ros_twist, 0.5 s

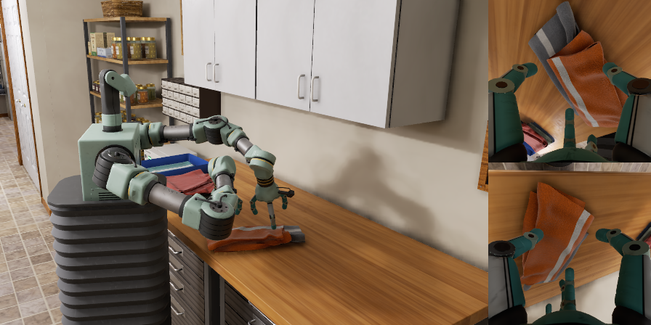R 403 -46 110, 7 41 -91, 11 91 41, 90, tips 0 -53 147, 46 27 146, -46 27 146. L 577 -47 113, 20 29 -93, -4 -95 -31, 110, tips 0 64 147, 54 -31 147, -54 -31 147. Base. Camera 242 -1589 765, 14 95 -28, 99 -15 1

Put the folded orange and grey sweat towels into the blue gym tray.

right_twist: {linear: {x: 0.041, y: 0.082, z: 0.005}, angular: {x: -0.42, y: 0.05, z: 0.02}}
right_gripper: {position: 0.091}
right_thumb: {thumb_x: 0.000, thumb_y: 0.000, thumb_z: 0.000}
right_index: {index_x: 0.000, index_y: 0.000, index_z: 0.000}
right_middle: {middle_x: 0.000, middle_y: 0.000, middle_z: 0.000}
left_twist: {linear: {x: 0.024, y: 0.076, z: 0.002}, angular: {x: -0.33, y: 0.16, z: -0.01}}
left_gripper: {position: 0.116}
left_thumb: {thumb_x: 0.000, thumb_y: 0.000, thumb_z: 0.000}
left_index: {index_x: 0.002, index_y: 0.000, index_z: 0.001}
left_middle: {middle_x: 0.000, middle_y: 0.000, middle_z: 0.000}
cmd_vel: {linear: {x: 0.000, y: 0.000}, angular: {z: 0.000}}
